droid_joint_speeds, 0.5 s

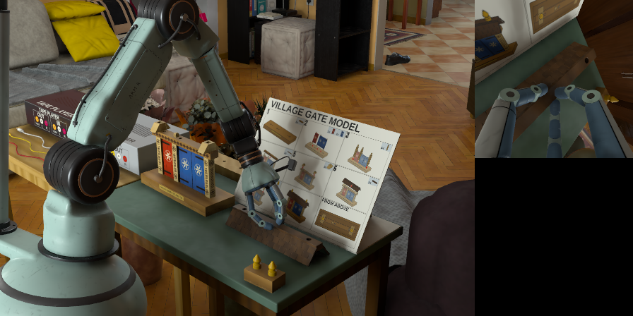R joints 13 25 119 -54 40 -162, 350 -234 53, -13 -54 -83, -94 -19 27, 17, tips 0 -20 146, 9 5 142, -15 11 145. Torso joints 210. Base. Camera -877 -978 812, 76 53 -38, 57 -82 -1

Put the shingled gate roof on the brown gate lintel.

[-0.03, -0.16, 0.03, 0.18, 0.07, -0.03, 0.99, 0.000, -0.001, 0.001, 0.004, 0.002, 0.003, -0.009, 0.000, 0.004, 0.000, 0.000, 0.000, 0.000]
